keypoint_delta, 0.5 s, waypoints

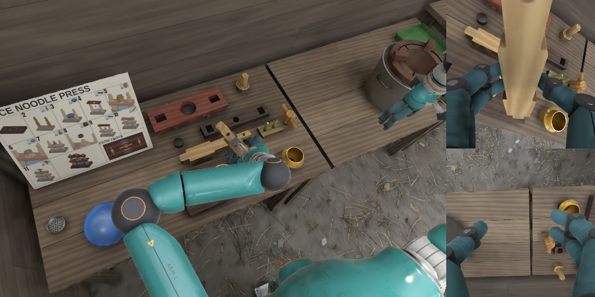R 560 670 453, 1 100 0, -91 1 -42, 76, tips 0 -50 146, 12 44 147, -12 44 147. L 118 770 387, -20 75 64, 69 -35 63, 32, tips 0 25 145, 12 -24 146, -12 -24 146. Base. Camera 1020, 8 89 45, 100 -9 0

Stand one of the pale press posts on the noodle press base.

R501500500488499495509499504t500508500i500497500m500497500 L602555513455460518460424551t500476491i500519493m500519493 B500500500
